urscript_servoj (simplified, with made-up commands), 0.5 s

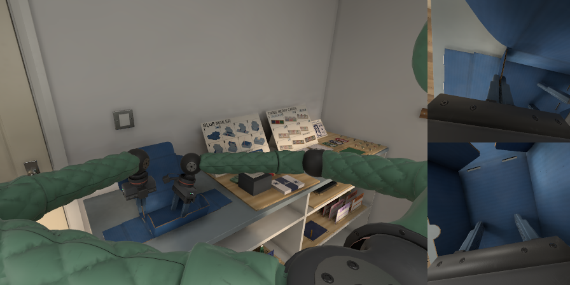R joints 74 11 -83 83 84 -74 -31, 780 219 17, -6 34 -94, 98 18 0, 67. L joints 93 56 -102 101 84 -77 56, 802 355 64, 10 2 -100, 18 -98 0, 3. Torso joints 659. Base. Camera 5 413 604, 85 -39 -34, -42 -91 -1
right: servoj([1.2874, 0.1994, -1.4457, 1.4561, 1.4612, -1.2937, -0.5429])
right: rq_move(100)
left: servoj([1.6154, 0.9808, -1.7824, 1.7714, 1.4728, -1.3359, 0.9849])
left: rq_move(248)
set_torso([0.659])
set_base([0.000, 0.000, 0.0000])

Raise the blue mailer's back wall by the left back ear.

right: servoj([1.2790, 0.1960, -1.4529, 1.4464, 1.4529, -1.2860, -0.5406])
left: servoj([1.5966, 0.9976, -1.7901, 1.8107, 1.4226, -1.3019, 1.0153])
left: rq_move(247)
set_torso([0.658])
set_base([0.000, 0.000, -0.0003])
